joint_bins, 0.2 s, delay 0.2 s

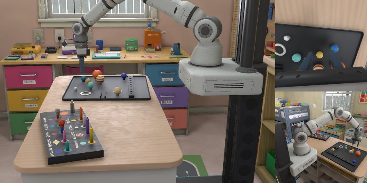R joints 27 58 71 0 50 -35, 656 -305 89, 0 1 -100, 13 -99 0, 46. Torso joints 568. Base. Camera 527 1598 553, -9 -95 -30, -100 9 1

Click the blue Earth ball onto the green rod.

131 134 121 128 129 125 108 128 128 128 128
